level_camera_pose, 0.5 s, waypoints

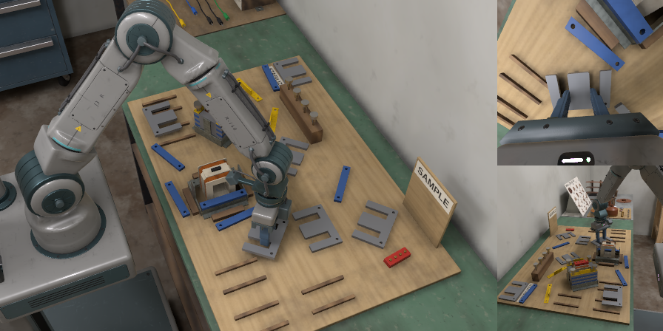R 38 1099 751, -2 100 -7, 32 7 94, 38. Base. Camera 1138, 0 76 66, 100 1 0
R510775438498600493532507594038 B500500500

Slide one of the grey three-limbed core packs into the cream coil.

R500755451498600495478504597000
